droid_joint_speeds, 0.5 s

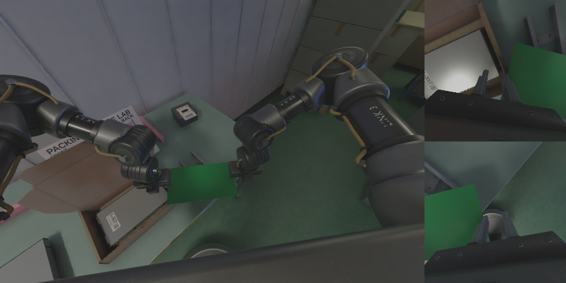R joints 93 18 -121 128 -66 -25 16, 403 -159 104, 17 0 -98, 0 -100 0, 30. L joints 91 18 -118 128 -70 -26 18, 403 155 105, 18 0 -98, 0 -100 0, 30. Torso joints 852. Camera 126 -10 692, 62 -8 -78, -13 -99 0

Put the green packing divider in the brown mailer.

[-0.01, -0.01, 0.00, -0.01, 0.00, 0.00, 0.00, 0.71, 0.00, 0.01, -0.03, 0.00, 0.04, -0.02, -0.01, 0.71, 0.005]
